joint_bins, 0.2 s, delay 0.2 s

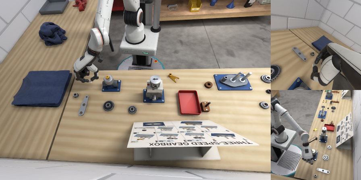R joints 12 2 129 128 -35 -64, 562 -192 88, 19 1 -98, 41 -91 7, 2, tips 24 47 155, 26 79 157, 9 62 91, -14 58 81, -31 59 73. Torso joints 405. Camera 921 226 721, -46 -16 -87, -19 98 -8

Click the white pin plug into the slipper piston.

108 109 139 118 116 176 0 128 128 128 128 128 128 128 128 128 127 129 127 128 128 128 128
